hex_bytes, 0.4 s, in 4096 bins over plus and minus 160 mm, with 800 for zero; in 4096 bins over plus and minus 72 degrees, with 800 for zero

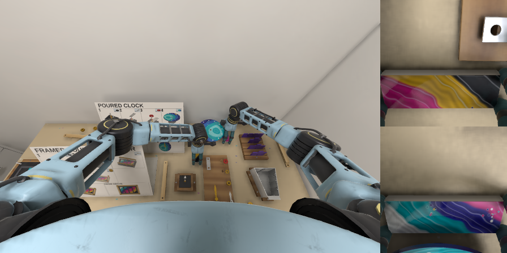R 217 692 395, -8 100 0, 1 0 -100, 112, tips 19 -66 131, 19 67 130, -19 66 130, -19 -66 130. L 36 693 266, 0 100 0, 1 0 -100, 112, tips 18 63 131, 19 -70 129, -19 -69 129, -19 64 131. Base. Head 0 57. Camera 708, 0 84 54, 100 0 0

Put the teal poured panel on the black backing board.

88485E6DC80080080016280080080080080080080080080080080F7F58007F85E580080080016F800800800800800800800800800800800800800800800800800
